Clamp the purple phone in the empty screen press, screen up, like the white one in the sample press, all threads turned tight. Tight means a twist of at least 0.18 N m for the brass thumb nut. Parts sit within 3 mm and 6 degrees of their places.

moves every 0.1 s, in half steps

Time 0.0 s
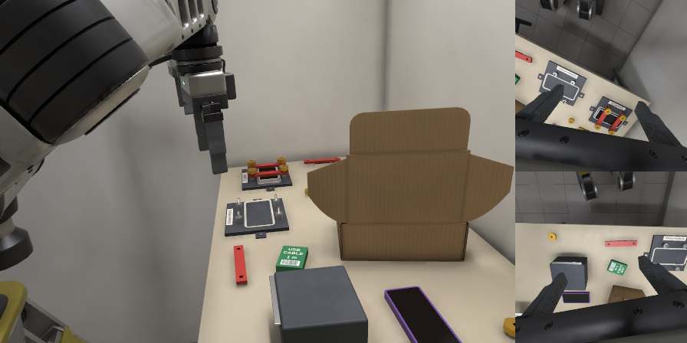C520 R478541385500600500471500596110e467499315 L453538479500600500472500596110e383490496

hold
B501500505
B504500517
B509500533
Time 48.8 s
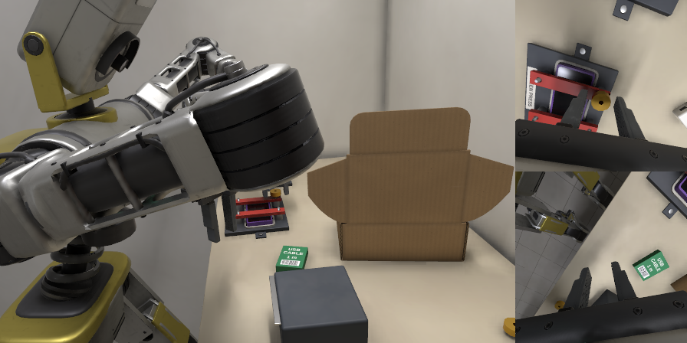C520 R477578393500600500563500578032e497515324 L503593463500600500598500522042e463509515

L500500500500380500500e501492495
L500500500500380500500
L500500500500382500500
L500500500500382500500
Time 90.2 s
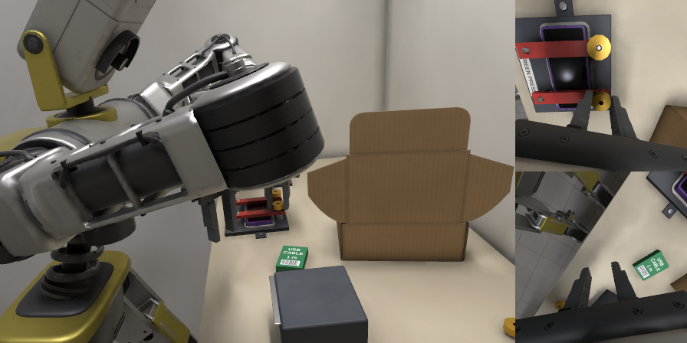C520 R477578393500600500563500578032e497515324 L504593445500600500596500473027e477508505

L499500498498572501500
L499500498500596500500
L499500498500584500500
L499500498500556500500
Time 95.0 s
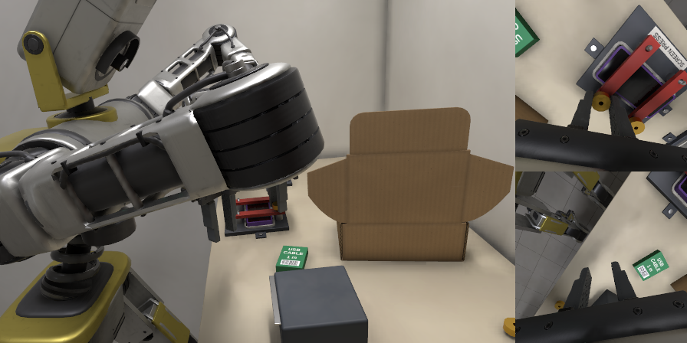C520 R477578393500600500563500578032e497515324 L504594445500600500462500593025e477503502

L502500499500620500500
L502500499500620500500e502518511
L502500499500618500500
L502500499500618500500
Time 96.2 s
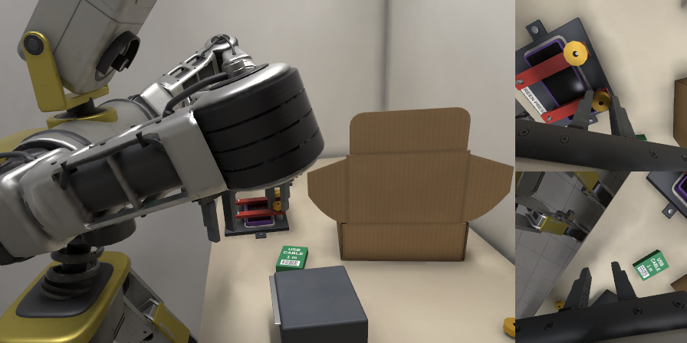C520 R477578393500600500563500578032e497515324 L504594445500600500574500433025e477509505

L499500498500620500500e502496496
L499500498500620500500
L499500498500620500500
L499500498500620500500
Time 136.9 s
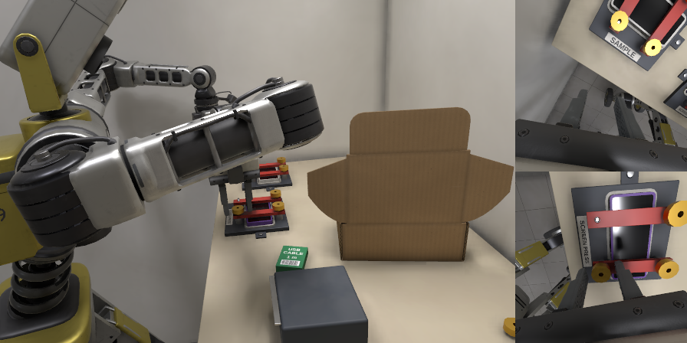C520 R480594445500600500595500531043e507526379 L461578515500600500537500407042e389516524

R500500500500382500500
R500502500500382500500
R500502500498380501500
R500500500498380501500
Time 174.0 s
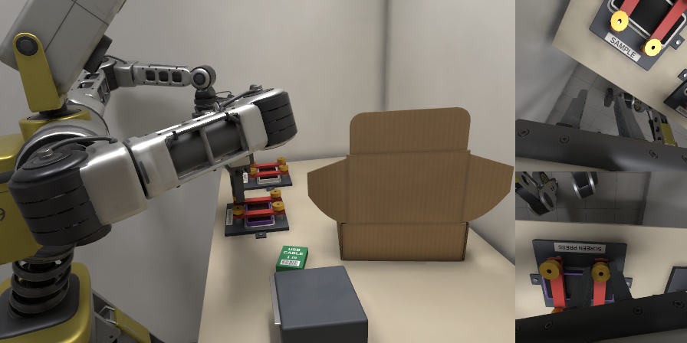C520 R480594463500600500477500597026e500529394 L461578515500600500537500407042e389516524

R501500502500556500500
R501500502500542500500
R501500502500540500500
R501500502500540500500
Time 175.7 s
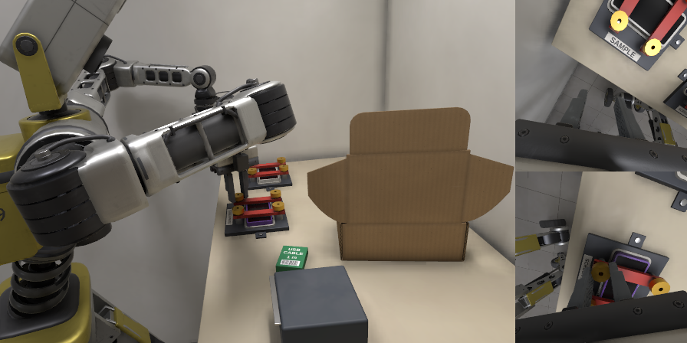C520 R480594462500600500590500544026e499527394 L461578515500600500537500407042e389516524

R499498503500616500500
R499498503500618500500
R500498504500618500500
R500498504500616500500e491478505
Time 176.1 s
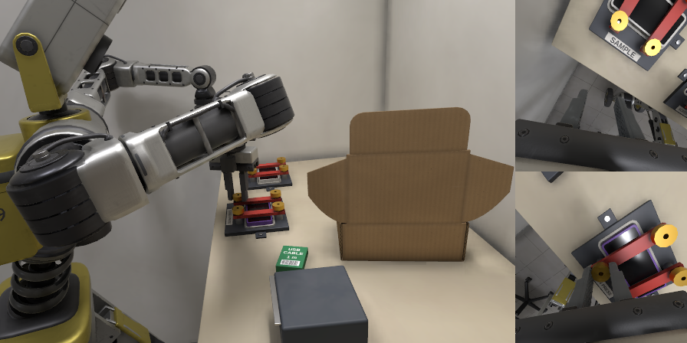C520 R479594462500600500591500458026e498524394 L461578515500600500537500407042e389516524

R502498503502616499500
R502498503502616499500
R502498503500618500500
R502498503500618500500
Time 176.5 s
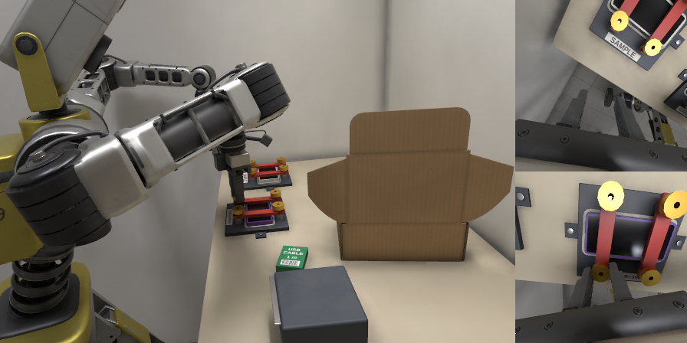C520 R479594462499600500526500403026e497520395 L461578515500600500537500407042e389516524

R502498503501616497500
R503498501499616498500
R503498501500618500500
R503498501500618500500
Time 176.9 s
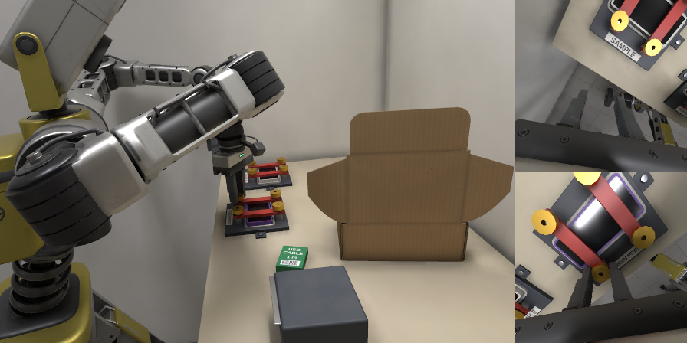C520 R479594463500600500452500413026e495516396 L461578515500600500537500407042e389516524

R503498501500608500500
R503498501499568498500
hold
R503498501500504500500
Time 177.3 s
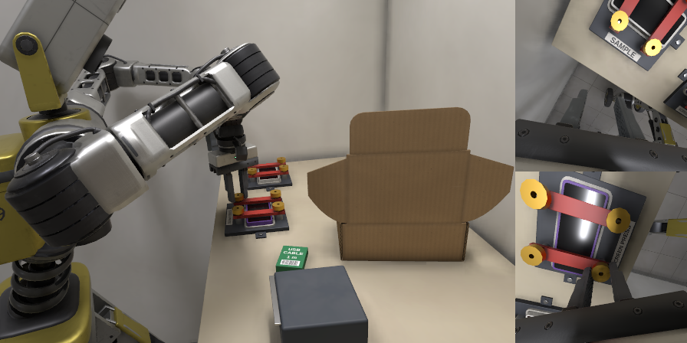C520 R479594463500600500414500448026e493513397 L461578515500600500537500407042e389516524

hold
R502498499500492500517
R502498499500450500500
R500498500500404500500
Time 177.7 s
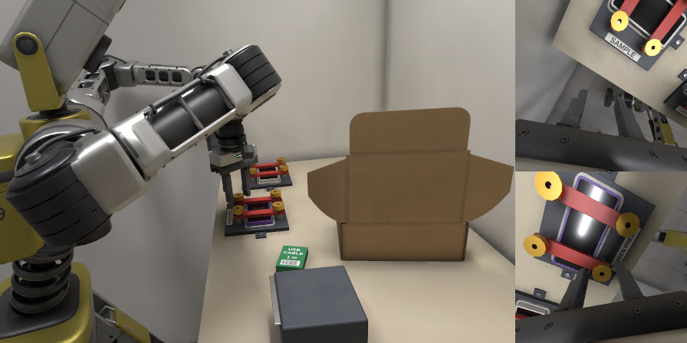C520 R480594463500600500430500428043e494514396 L461578515500600500537500407042e389516524

R498502501500384500500
R500502500500382500500
R500500500500382500500
R500500500500380500500
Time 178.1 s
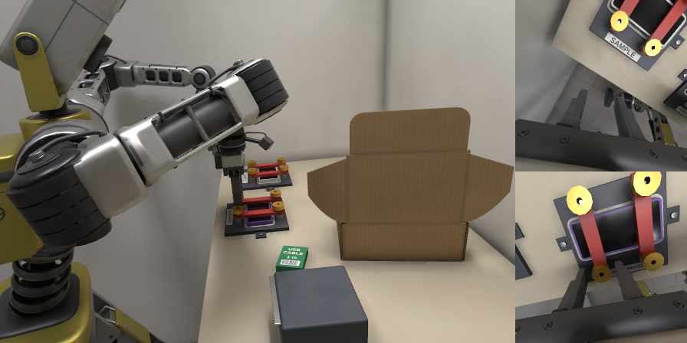C520 R480594463500600500512500401043e496519395 L461578515500600500537500407042e389516524

R500500500500380500500
R500500500500382500500
R500500500500382500500
R500500500500380500500
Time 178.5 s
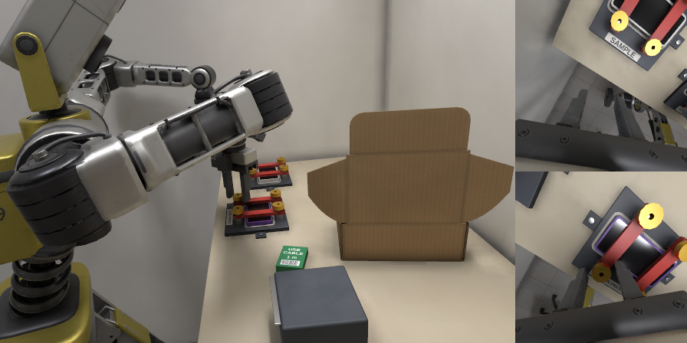C520 R480594463500600500585500447043e498523395 L461578515500600500537500407042e389516524

R500500500500380500500
R500500500500380500500
R500500500500382500500
R500500500500382500500
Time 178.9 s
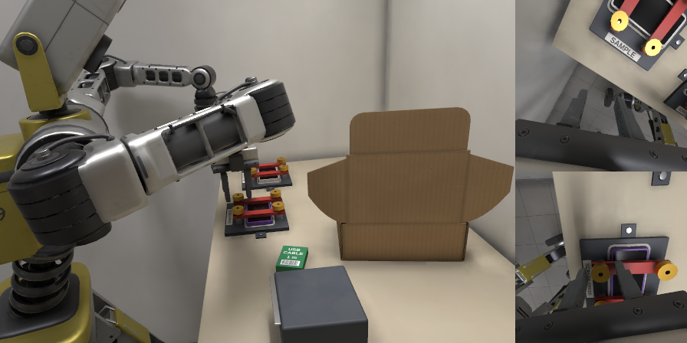C520 R480594463500600500594500534043e499526394 L461578515500600500537500407042e389516524

R500500500500380500500
R500500500500380500500
R500500500500382500500
R500502500500382500500
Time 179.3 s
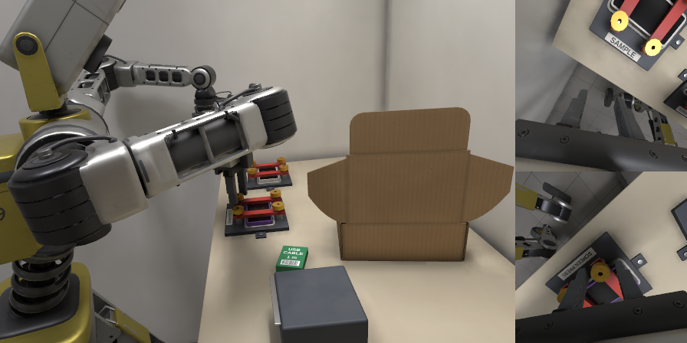C520 R480594463500600500532500595043e500529394 L461578515500600500537500407042e389516524

R498500501500380500500
R500500500500380500500
R500500500500380500500
R500500500500382500500
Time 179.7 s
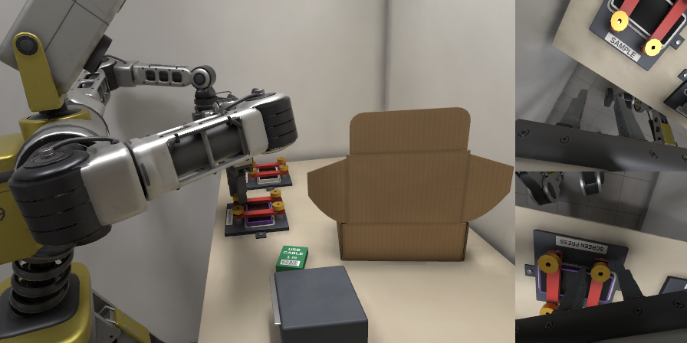C520 R480594463500600500446499584043e500531394 L461578515500600500537500407042e389516524

R500500500499382498500
R500500500499398498477
R500500500500480500500e498494504
R500500500500568500500
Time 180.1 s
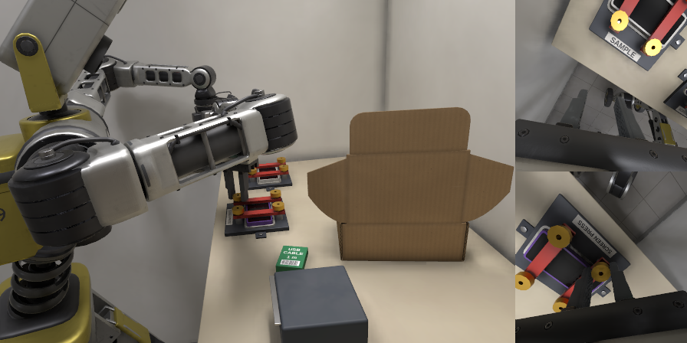C520 R480594463500600500418500557027e500531394 L461578515500600500537500407042e389516524

R500500500500610500500
R500500500501620502500
R498500501500620500490
R498500501500620500500
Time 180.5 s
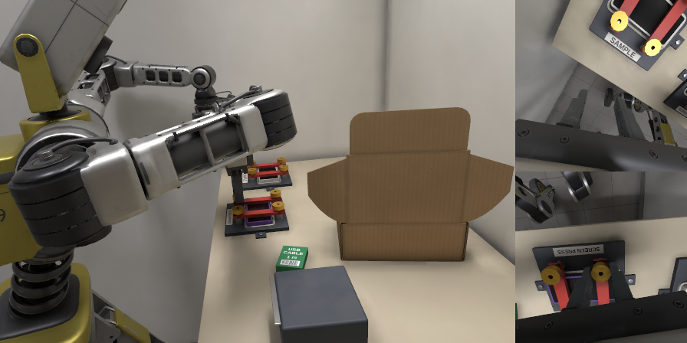C520 R480594462500600500493500600027e500530394 L461578515500600500537500407042e389516524

R498500501500620500500
R498500501502618499500
R499500503502618499500
R499500503502614499500
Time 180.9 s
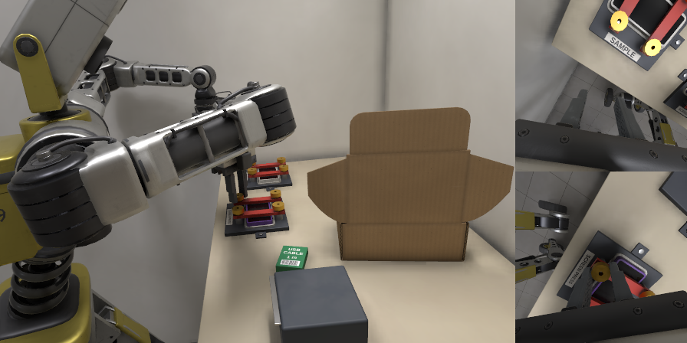C520 R480594462500600499573500568027e499528394 L461578515500600500537500407042e389516524

R499500503502586499500
R499500503502556499500e498490501
R499500503502542499500
R499500503502540499500
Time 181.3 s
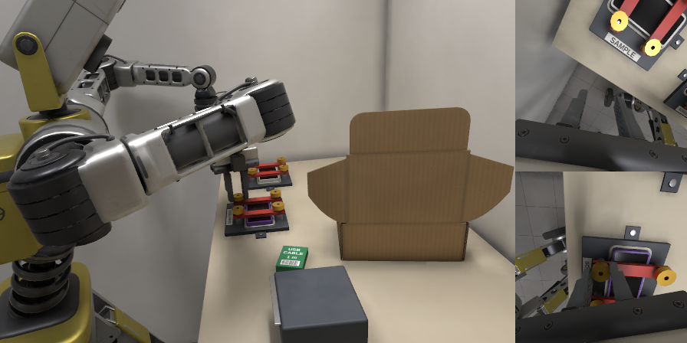C520 R480594462500600499595500530027e499526394 L461578515500600500537500407042e389516524

R499500503502540499500
R500500504502544499500
R500500504502572499500
R500500504502602499500
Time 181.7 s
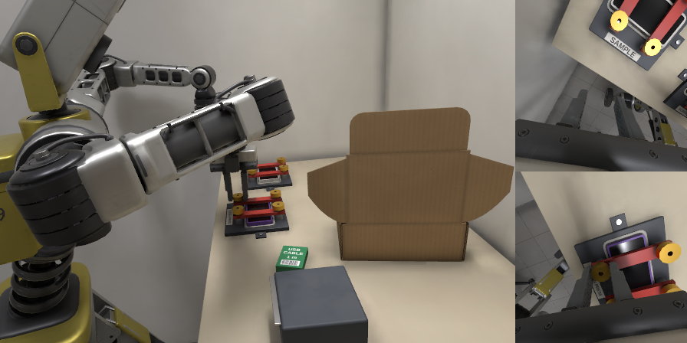C520 R480594462500600500599500484027e499525394 L461578515500600500537500407042e389516524

R500500504502616499500
R502500503502618499500e494480501
R502500503502620499500
R502500503502620499500
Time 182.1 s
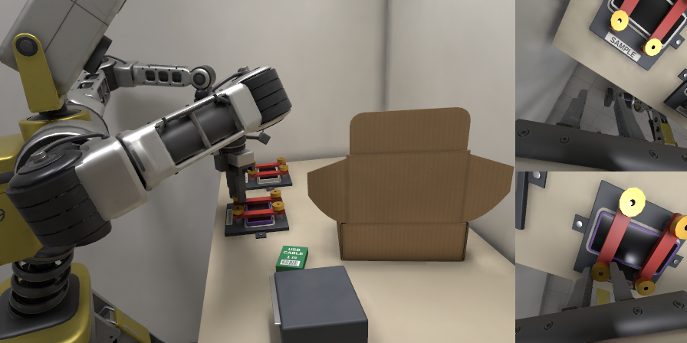C520 R479594462500600500559500419027e498522395 L461578515500600500537500407042e389516524

R502500503501620497500
R502500503499620498500
R501500502500620500500
R500500500500480500500
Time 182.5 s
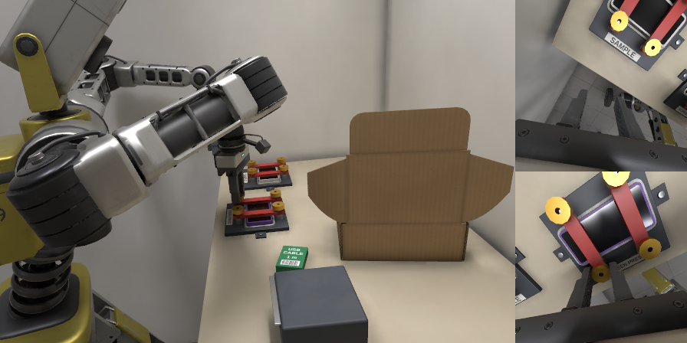C520 R480594462500600500474500403026e496518395 L461578515500600500537500407042e389516524

R500500500500428500490
hold
hold
hold
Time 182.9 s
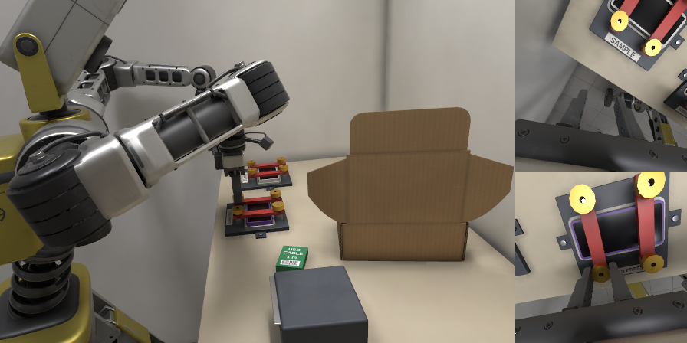C520 R480594462500600500505500400026e497520395 L461578515500600500537500407042e389516524

R500500500499532498500
R500500500500562500500
R500500500500574500500
R500500500500576500500
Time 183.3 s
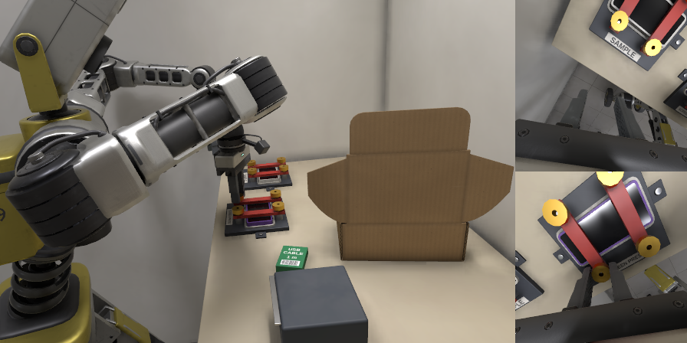C520 R480594462500600500469500405026e496518395 L461578515500600500537500407042e389516524

R500500500500576500500
R500500500500576500500
R500500500500578500500
R500500500500574500500
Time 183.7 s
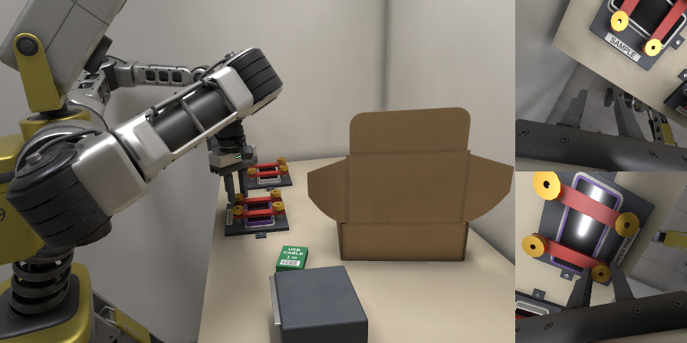C520 R480594462500600500419500441028e494515396 L461578515500600500537500407042e389516524

R500500500500546500500
hold
R500500500500504500500
hold
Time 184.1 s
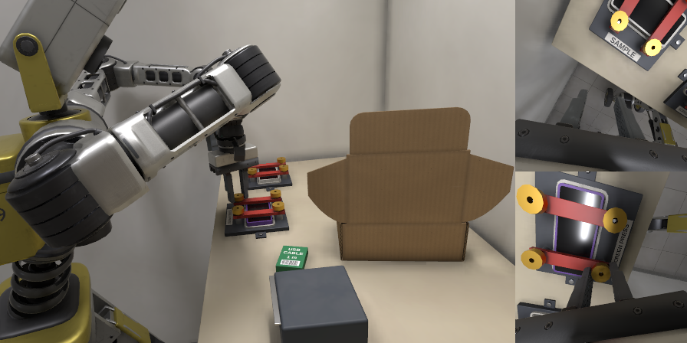C520 R480594462500600500412500453027e494514396 L461578515500600500537500407042e389516524

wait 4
R498500501
hold
hold
R498500501500500500510
hold
R500500500
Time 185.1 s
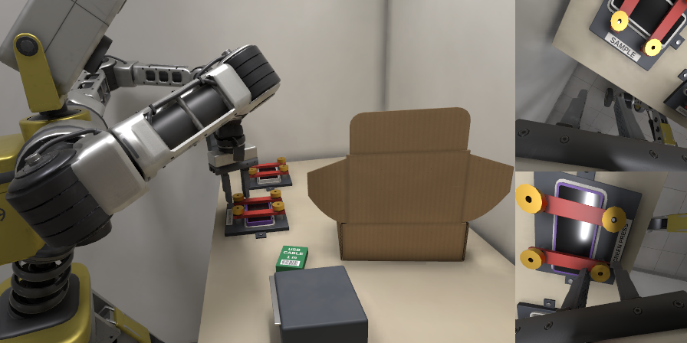C520 R479594463500600500412500453037e494514397 L461578515500600500537500407042e389516524

hold
R502500499500476500500
R500500500500432500500
R500500500500428500500
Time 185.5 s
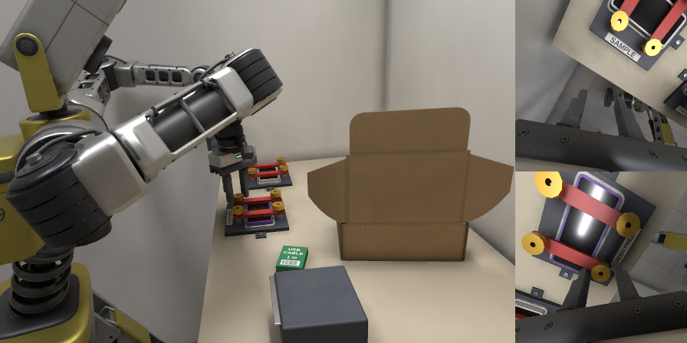C520 R479594463500600500430500429037e494515396 L461578515500600500537500407042e389516524

R500500500500462500500
hold
hold
R500500500500500500477
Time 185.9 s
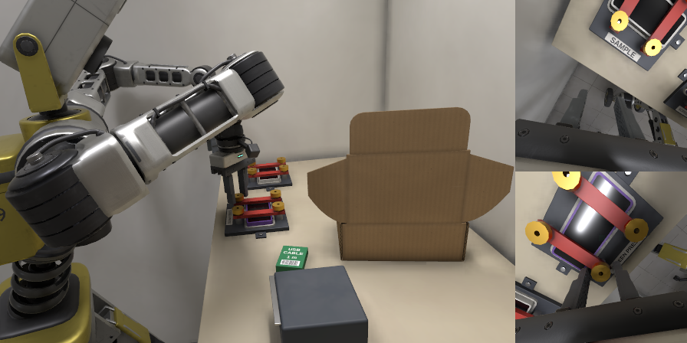C520 R479594463500600500437500422037e495516396 L461578515500600500537500407042e389516524

hold
hold
hold
R500500500500508500500
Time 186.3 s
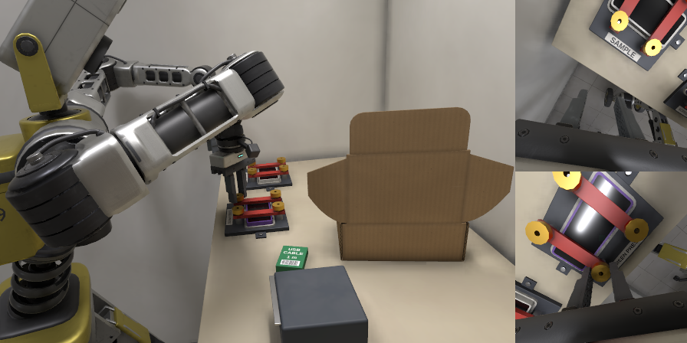C520 R479594463500600500437500422027e495516396 L461578515500600500537500407042e389516524

R500500500500520500500
R500500500500530500500
R500500500500534500500
R500500500500528500500
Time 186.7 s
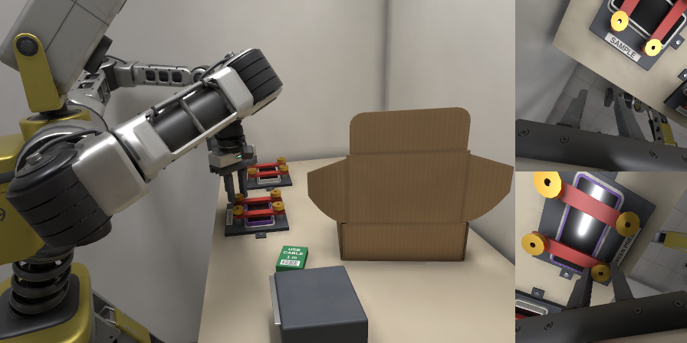C520 R479594463500600500423500437028e494515396 L461578515500600500537500407042e389516524

hold
hold
hold
R500500500500502500515
hold
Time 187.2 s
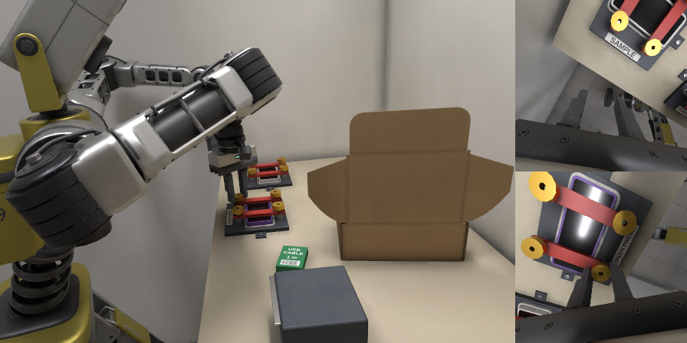C520 R479594463500600500420500439038e494515396 L461578515500600500537500407042e389516524

hold
hold
R499488498500498500500
R499468498
